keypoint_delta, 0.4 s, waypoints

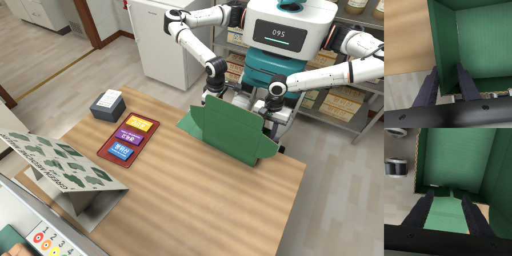R 69 739 662, 1 100 0, -55 0 -84, 59. L 277 776 562, 0 99 -16, -84 9 54, 35. Base. Camera 1620, -3 77 63, 100 4 0

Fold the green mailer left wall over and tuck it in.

R499506500503500506498501499 L498506500533500481518490490 B500500500
